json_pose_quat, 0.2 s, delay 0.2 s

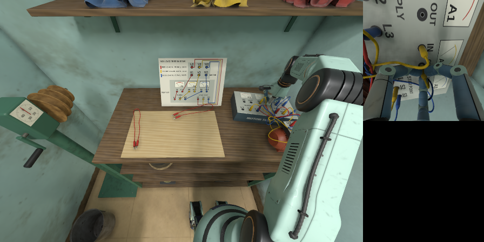R 586 -331 1002, 16 -13 -98, 77 -60 21, 7, tips 0 -12 132, 10 5 132, -10 5 132. Base. Camera 46 210 1521, 60 -1 -80, -1 -100 0
{"arm": {"position": [0.586, -0.331, 1.002], "rotation": [0.095, 0.895, 0.434, 0.044], "gripper": 0.007, "thumb": [0.000, -0.012, 0.132], "index": [0.010, 0.005, 0.132], "middle": [-0.010, 0.005, 0.132]}, "base": [0.000, 0.000, 0.000]}

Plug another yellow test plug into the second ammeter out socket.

{"arm": {"position": [0.588, -0.333, 0.990], "rotation": [0.097, 0.894, 0.434, 0.047], "gripper": 0.000, "thumb": [0.000, 0.003, 0.122], "index": [-0.009, -0.005, 0.116], "middle": [0.008, -0.005, 0.116]}}
